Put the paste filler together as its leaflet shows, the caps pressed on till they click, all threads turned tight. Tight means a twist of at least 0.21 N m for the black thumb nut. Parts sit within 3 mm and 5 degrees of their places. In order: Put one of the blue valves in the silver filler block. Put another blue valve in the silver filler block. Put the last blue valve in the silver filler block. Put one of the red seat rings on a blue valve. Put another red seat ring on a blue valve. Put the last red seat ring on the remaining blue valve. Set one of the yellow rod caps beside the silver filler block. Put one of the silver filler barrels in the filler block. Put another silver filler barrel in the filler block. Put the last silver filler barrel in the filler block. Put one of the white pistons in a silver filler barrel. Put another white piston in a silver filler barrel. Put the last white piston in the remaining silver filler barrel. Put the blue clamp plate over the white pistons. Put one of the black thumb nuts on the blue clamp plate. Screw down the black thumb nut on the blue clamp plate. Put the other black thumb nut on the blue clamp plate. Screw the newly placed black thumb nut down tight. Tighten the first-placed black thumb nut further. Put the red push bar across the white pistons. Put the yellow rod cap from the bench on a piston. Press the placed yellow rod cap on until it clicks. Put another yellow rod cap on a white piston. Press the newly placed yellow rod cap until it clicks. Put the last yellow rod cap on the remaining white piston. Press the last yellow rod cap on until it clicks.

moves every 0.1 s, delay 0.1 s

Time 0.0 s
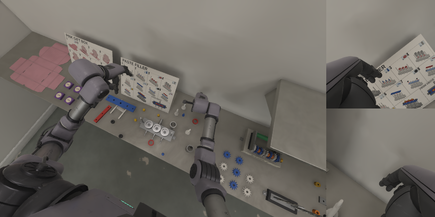C569 R558701339500600500543500590096t515488623i526605624m505606625r484606622l460602603e542638236 L452639340500600500457500410096t515512623i526395624m505394625r484394622l460398603e394634267 E525569

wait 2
Rr501490501l500498501
Rr504458494l505476507
Rr505436467l511447495
Rr504447447l512439467
Rr501476456l508460453
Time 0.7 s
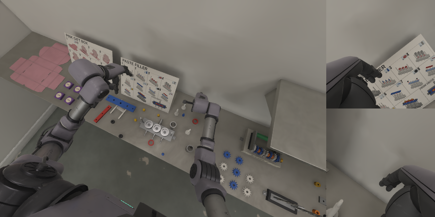C569 R558701339500600500543500590096t515488623i526605624m505606625r489543593l471550599e542638236 L452639340500600500457500410096t515512623i526395624m505394625r484394622l460398603e394634267 E525569

Rr500496477l502488464
Rr500499493l499501484
Rr500500495l500501494
R505501497502503500500
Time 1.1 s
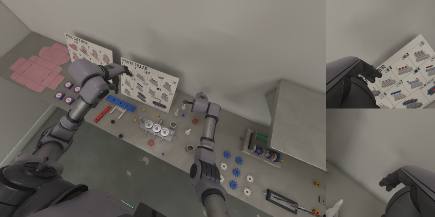C569 R558701339500600500543500590096t515488623i526605624m505606625r489539569l473538562e542638236 L452639340500600500457500410096t515512623i526395624m505394625r484394622l460398603e394634267 E525569

R514503491506507500500
R523504483510512500500l500500499
R529503477513515500500
R535499469517517500500
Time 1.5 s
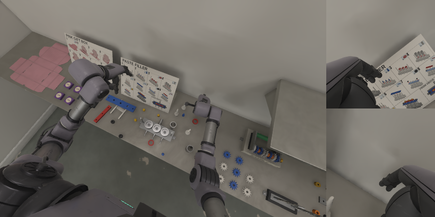C569 R565702335501599510554491584096t515488623i526605624m505606625r489540567l473538560e542644226 L452639340500600500457500410096t515512623i526395624m505394625r484394622l460398603e394634267 E525569

R538493461521518500500
R536486454524517501500
R529478452525515500500
R520473455524511500500
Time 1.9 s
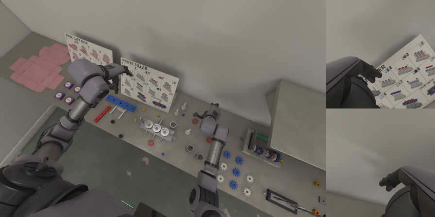C569 R580698319506592539572469562096t515488623i526605624m505606625r489540567l473538560e542653202 L452639340500600500457500410096t515512623i526395624m505394625r484394622l460398603e394634267 E525569

R511472461521507500500
R504475470516504501500
R500478477513502501500
R499485485509501500500
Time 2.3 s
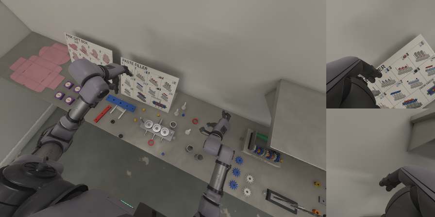C569 R584685304510576564578454543096t515488623i526605624m505606625r489540567l473538560e541654183 L452639340500600500457500410096t515512623i526395624m505394625r484394622l460398603e394634267 E525569

R500493494504500500500
R500498500
hold
hold
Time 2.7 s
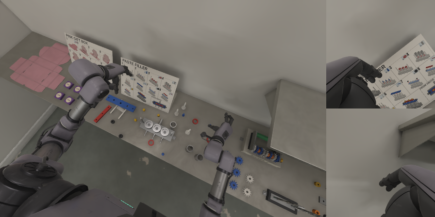C569 R584683303510574567578453541096t515488623i526605624m505606625r489540567l473538560e541654180 L452639340500600500457500410096t515512623i526395624m505394625r484394622l460398603e394634267 E525569

hold
hold
R500501500
R501502500500501500500
R503503499500502501500
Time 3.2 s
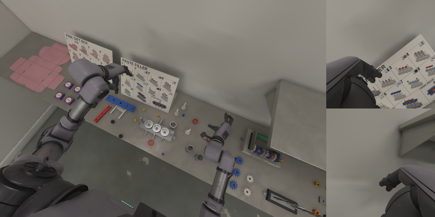C569 R584683302510574566578453541096t515488623i526605624m505606625r489540567l473538560e541654180 L452639340500600500457500410096t515512623i526395624m505394625r484394622l460398603e394634267 E525569

R505504498500503501500
R507505498500503501500
R508506498500504501500
R510507497500505501500
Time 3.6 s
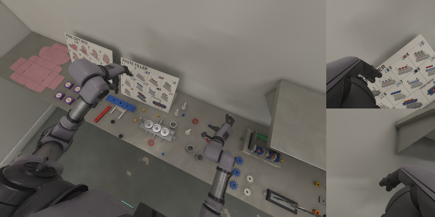C569 R587685302512574566581454537096t515488623i526605624m505606625r489540567l473538560e541654181 L452639340500600500457500410096t515512623i526395624m505394625r484394622l460398603e394634267 E525569

R511508496501507501500
R513509495501508500500
R515509494501508500500
R517508493502509500500
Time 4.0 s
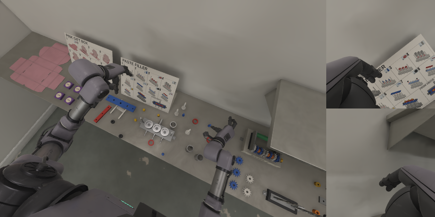C569 R592689299518573565585454528096t515488623i526605624m505606625r489540567l473538560e541654182 L452639340500600500457500410096t515512623i526395624m505394625r484394622l460398603e394634267 E525569

R519507492503510500500
R520507491504511500500
R521505491504511499500
R523502490505511498500
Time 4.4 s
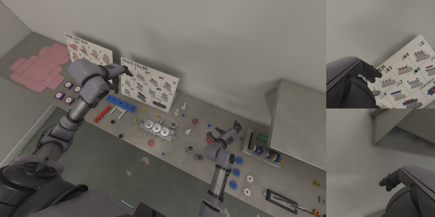C569 R601692296528570566587453512096t515488623i526605624m505606625r489540567l473538560e541654183 L452639340500600500457500410096t515512623i526395624m505394625r484394622l460398603e394634267 E525569

R524500489507511497500
R525497488509512496500
R524493489510511495500
R524489489512510494500
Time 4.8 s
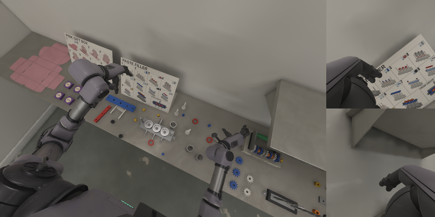C569 R612690291542560569585448493096t515488623i526605624m505606625r489540567l473538560e541654185 L452639340500600500457500410096t515512623i526395624m505394625r484394622l460398603e394634267 E525569

R524484488513509492500
R522480489514508491500
R519476491516506490500
R515472493518503489500
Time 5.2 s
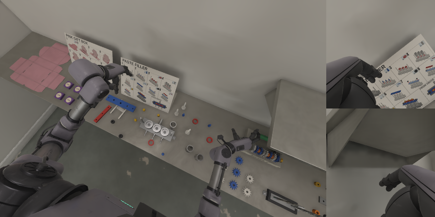C569 R623679286557535575575441470096t515488623i526605624m505606625r489540567l473538560e542654188 L452639340500600500457500410096t515512623i526395624m505394625r484394622l460398603e394634267 E525569

R511467494519500488500
R506465496520497487500
R501462499520494486500
R494461502520490486500
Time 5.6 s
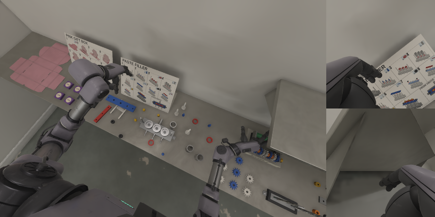C569 R625665285556506583567438459096t515488623i526605624m505606625r489540567l473538560e542654190 L452639340500600500457500410096t515512623i526395624m505394625r484394622l460398603e394634267 E525569

R487460505519486487500
R481462508518482487500
R476460512515481485500
R474451518508484478500
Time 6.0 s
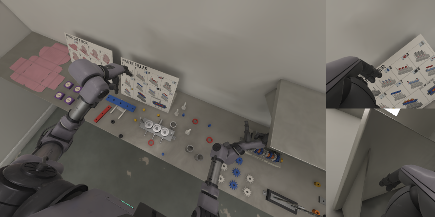C569 R615645290529473592563434460096t515488623i526606624m505606625r489540567l473538560e542654193 L452639340500600500457500410096t515512623i526395624m505394625r484394622l460398603e394634267 E525569

R472442524505487471500
R463430529506486466500
R497504505499500501500i500497501 B500501500
Ri499495502
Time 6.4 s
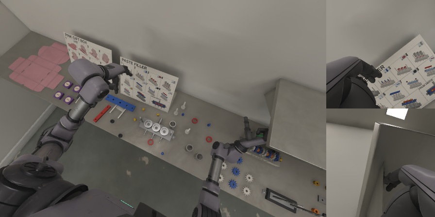C569 R611642289522469592564433462096t515488623i526611622m505606625r489540567l473538560e541653193 L449638338500600500457500410096t515512623i526395624m505394625r484394622l460398603e391634265 E525569

R498503503i499493503
Ri499490504
Ri499488504
R499502502i499487505 L499500501
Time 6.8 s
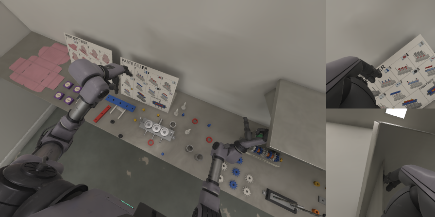C569 R614643290523469592563432462096t515488623i526611622m505606625r489540567l473538560e543654195 L452639340500600500457500410096t515512623i526395624m505394625r484394622l460398603e394634267 E525569

R502507498i499487505
R506513493i499487505
R505521488i499488504
R503526486
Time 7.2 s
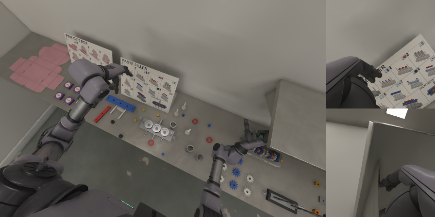C569 R615647288523470593562431463096t515488623i525598627m505606625r489540567l473538560e546654193 L452639340500600500457500410096t515512623i526395624m505394625r484394622l460398603e394634267 E525569

R499528486i500504499
R498528491498501500500i501508498
R501526510490501501500
R505524529481501502500t500502500i500501499m500498500
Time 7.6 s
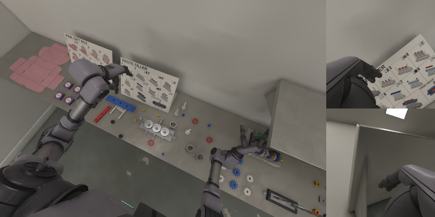C569 R616661288524480595562428469096t515488623i526603625m505606625r489540567l473538560e547653194 L452639340500600500457500410096t515512623i526395624m505394625r484394622l460398603e395634267 E525569

R506525542472501502500t500505501i500497500m500495500
R503532546466500502500t500506501i500495500m500494500
R499537546463498501500t500507501i500495499m500492500
R495537541463496499500t500509500i500496498m500491500
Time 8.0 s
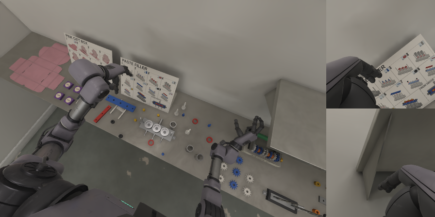C569 R617676306523525594564423505086t515495624i525594627m505599625r489540567l473538560e547653200 L452639340500600500457500410096t515512623i526395624m505394625r484394622l460398603e395634267 E525569

R493530529469495498500t500510500m500489500
R492523518477494499500t500511500i500496499m500489500
R493518512482495499500t500511500i499494500m500489500
R494517511483495499500t500512500i499491500m500489500
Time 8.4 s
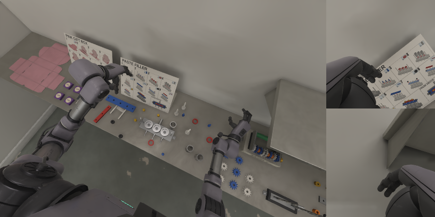C569 R613687314518554582560428534063t515509624i524588626m505585625r489540567l473538560e547652203 L452639340500600500457500410096t515512623i526395624m505394625r484394622l460398603e395634267 E525569

R494514510486495498500t500512500i499489500m500488500
R492512508488494498500t500511500i499489500m500488500
R492510505489494499500t500510500i499489500m500488500
R494510503490495499500t500509500i499489500m500489500
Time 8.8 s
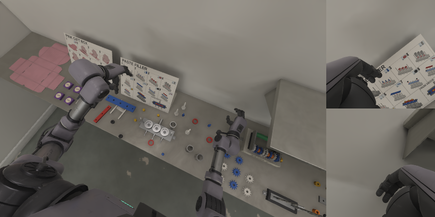C569 R610692316513567573555434551036t515522624i523574626m505570625r489540567l473538560e548652205 L452639340500600500457500410096t515512623i526395624m505394625r484394622l460398603e394634267 E525569

R496509502490496498500t500509500i499489500m500495500
R495509502490496498500t500502500i499494500m500496500
R494509503490496499500t500503500i500496500e505500507
R494510503490496499500t500503499i500497499m500496499r500500499e510499506
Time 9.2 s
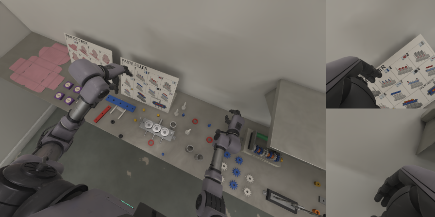C569 R608696317511576564551440562024t515526624i522566626m505565625r489540567l473538560e548651207 L452639340500600500457500410096t515512623i526395624m505394625r484394622l460398603e394634267 E525569

R494509504490495498500t501513497i499493498m500493498r500500497l500500498e516499503
R493508504490495498500t500501500i500499500m500501500r500500499l500499500e523499499
R492506502490496498500i500502501r500500501l500500501e497501505
R491506500491496498500m500504501l500500501e496502504
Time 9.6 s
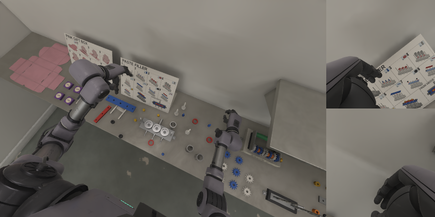C569 R605701318508585552544450575019t515530624i522564625m505564625r489540566l473537560e548651209 L452639340500600500457500410096t515512623i526395624m505394625r484394622l460398603e395634267 E525569

R490507499491494499500r500500501e498501502
R493507499491493499500e556495481
R493508499491494499500e559494480 Le500500499
R492507499491496498500e495501506
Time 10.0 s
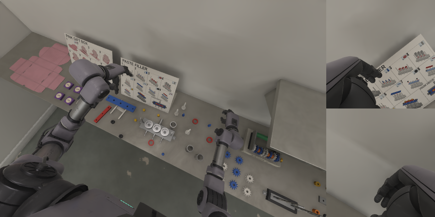C569 R603704317503590544535458584021t515529624i522565626m505565625r489540566l473538560e551649210 L452639340500600500457500410096t515512623i526395624m505394625r484394622l460398603e395634266 E525569

R488508500490498497500e554499480
R484508497486491497500e495501507
R482510492479483496500e498496511
R477511488477479497500e499496513
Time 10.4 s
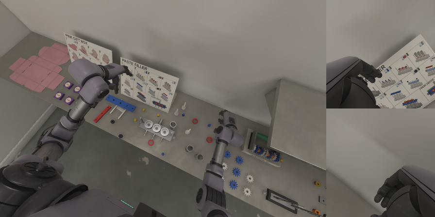C569 R596707314503597525522475594021t515529624i522565626m505565625r489540566l473538560e548649214 L452638340500600500457500410096t515512623i526395624m505394625r484394622l460398603e394634267 E525569

R481508486480480498500e501496511
R485504486483483498500e501497509
R488502489487487499500e501497508
R492500493492491500500e574492474
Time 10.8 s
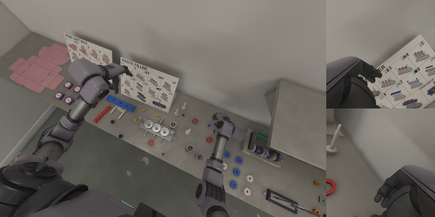C569 R589710308502600500495500600021t515529624i522565626m505565625r489540566l473538560e548648217 L452638340500600500457500410096t515512623i526395624m505394625r484394622l460398603e394634267 E525569

R497500497e575493471
Re574494469
Re574494469
Re574494469
Re574494469
Re574494469
hold
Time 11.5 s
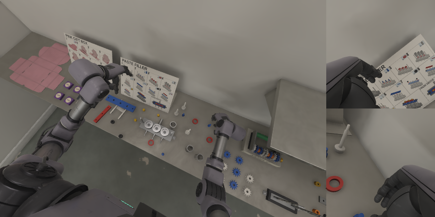C569 R589710307502600499495501600021t515529624i522565626m505565625r489540566l473538560e548648218 L452639340500600500457500410096t515512623i526395624m505394625r484394622l460398603e394634267 E525569

hold
hold
hold
L500502500
Re500506500 L500505500e500505500
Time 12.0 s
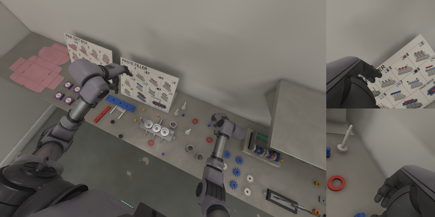C569 R589710307502600498493502600021t515529624i522565626m505565625r489540566l473538560e548648218 L452639340500600500457500410096t515512623i526395624m505394625r484394622l460398603e395634267 E525569

R500499500e499510499 L500508500e499508501
Re499513499 L500510500e499511501
Re499513499 L500511500e500512501
Re499515499 L500514500e500514500
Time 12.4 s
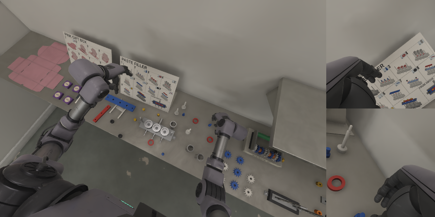C569 R587703303502600498494502600021t515529624i522565626m505565625r489540566l473538560e545646213 L450636337500600500457500410096t515512623i526395624m505394625r484394622l460398603e392632264 E525569

Re499517500 L500516500e500516500
Re499519500 L500519500e500519500
Re499520501 L500520500e500520500
Re500520501 L500521500e500521500
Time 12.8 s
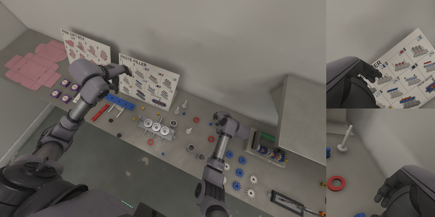C569 R590698304502600498493502600021t515529624i522565626m505565625r489540566l473538560e548649214 L453638337500600500457500410096t515512623i526395624m505394625r484394622l460398603e395635263 E525569

Re500520502 L500521500e500521500
Re500521502 L500522500e500522499
Re500520503 L500523500e500522499
Re501520503 L500523500e501522499
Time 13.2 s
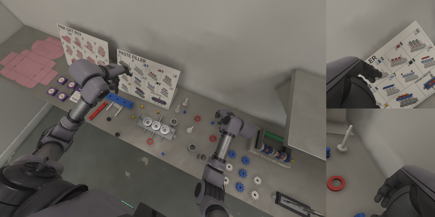C569 R583691306502600499494502600021t515529624i522565626m505565625r489540566l473538560e541651217 L446641340500600500457500410096t515512623i526395624m505394625r484394622l460398603e389637267 E525569

Re501519504 L500522500e501522499
Re501519504 L500521500e500521500
Re501519505 L500521500e500521500
Re501519505 L500520500e500521501
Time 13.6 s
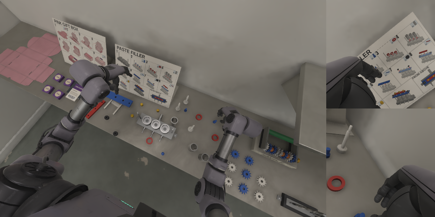C569 R585681306502600498493502600021t515529624i522565626m505565625r489540566l473538560e544648218 L447641338500600500458500409096t515512623i526395624m505394625r484394622l460398603e391636264 E525569

Re502518506 L500518500e499520502
Re502518506 L500516500e499518503
Re502515505 L500514500e499516502
R500501500e501511504 L500513500e500513500
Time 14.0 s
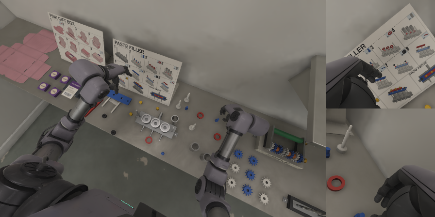C568 R589673308502600498493502600021t515529624i522565626m505565625r489540566l473538560e548648223 L452640341500600500457500410096t515512623i526395624m505394625r484394622l460398603e395635268 E525569

Re501509503 L500511500e500510500
L500508500e500508500
L500506500e500506500
hold
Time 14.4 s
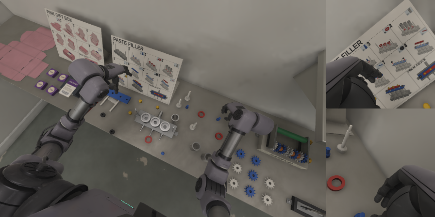C568 R588668306502600498493502600021t515529624i522565626m505565625r489540566l473538560e548645222 L451638339500600500457500410096t515512623i526395624m505394625r484394622l460398603e394634266 E525569

hold
hold
hold
R499498501500499501500
R498496501501499501500
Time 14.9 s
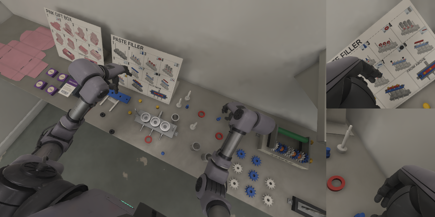C569 R586666306502600498493502600021t515529624i522565626m505565625r489540566l473538560e546644222 L449636339500600500457500410096t515512623i526395624m505394625r484394622l460398603e392632266 E525569

R498505501501499501500
R497518500501499501500
R498521500
R500515500
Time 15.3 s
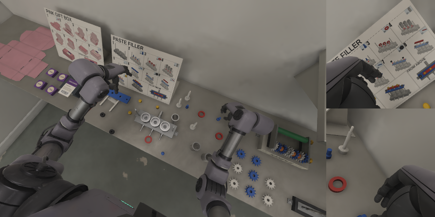C569 R585670306500600500491500600021t515529624i522565626m505565625r489540566l473538560e546645220 L449637339500600500457500410096t515512623i526395624m505394625r484394622l460398603e392632266 E525569

R501508500
R500503500
hold
hold
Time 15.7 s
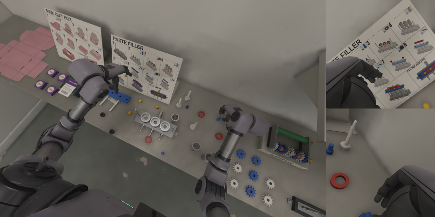C569 R585672307500600500492500600021t515529624i522565626m505565625r489540566l473538560e545645219 L449637339500600500457500410096t515512623i526395624m505394625r484394622l460398603e392632266 E525569

R500508500
R500516500
R500519500
R500517500t500502500i500497500m500499500
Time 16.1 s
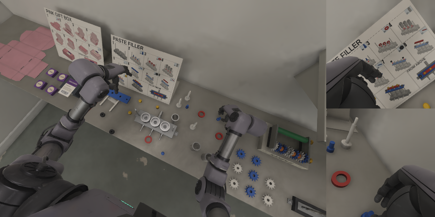C569 R585677307500600500491500600021t515529624i522565626m505565625r489540566l473538560e545645218 L449637339500600500457500410096t515512623i526395624m505394625r484394622l460398603e392632266 E525569

R500513501t500505500i499494500m500495500
R500510500
R500505500t500504500i499493499m500495500
Rt500504500i499493499m500495500
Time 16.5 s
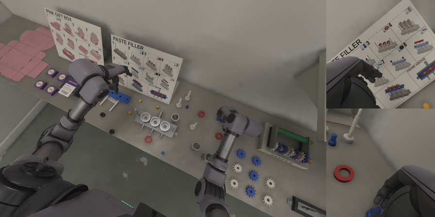C569 R585682307500600500491500600012t515533624i522560626m505561625r489540566l473538560e545646217 L449637339500600500457500410096t515512623i526395624m505394625r484394622l460398603e392632266 E525569

Rt500504500m500495500
Rt500499500i500499500m500495500
Ri500501500m500495500
Rt500505499i500498499m500499499
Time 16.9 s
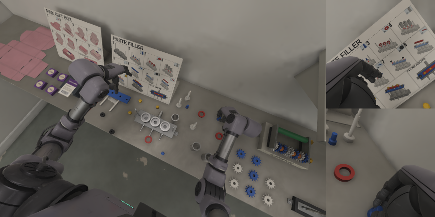C569 R585682307500600500492500600008t515533625i521556625m505555626r489540566l473538560e545646217 L449637339500600500457500410096t515512623i526395624m505394625r484394622l460398603e392632266 E525569

Rt501513496i500495498m500498498r500500498l500500498
Rt501514496i500494498m500498498r500500497
R500497500t501510497i500495499l500500497
R500492500t501510497i499494498m500495497r500500497
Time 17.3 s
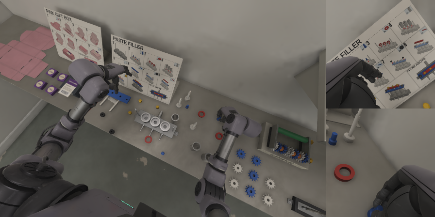C569 R585682307500600500491500600005t515536624i521556625m505556625r489540564l473538557e545646218 L449637339500600500457500410096t515512623i526395624m505394625r484394622l460398603e392632266 E525569

R500483500t501511497i499493498m500494497r500500497l500500498
R500478500l500500498
R500485500r500500497l500500498
R500494500l500500498
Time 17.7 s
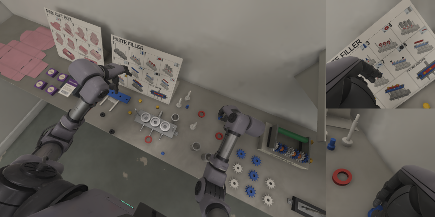C569 R585675307500600500492500600004t515536624i521555625m505555625r489540561l473538555e545645219 L449637339500600500457500410096t515512623i526395624m505394625r484394622l460398603e392632266 E525569

Rr500501497l500501498
hold
hold
Rm500495498r500501498l500501498
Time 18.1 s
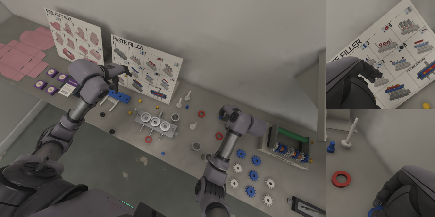C569 R585675307500600500492500600004t515536624i521555626m505555625r488541558l473538553e545645219 L449637339500600500457500410096t515512623i526395624m505394625r484394622l460398603e392632266 E525569

R501500501
hold
R501500500
hold
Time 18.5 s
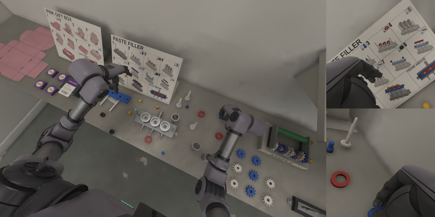C569 R586675307500600500492500600004t515536624i521555626m505556625r488542556l472539551e546645219 L449637339500600500457500410096t515512623i526395624m505394625r484394622l460398603e392632266 E525569

hold
hold
R500493501
R500484501
R500475503
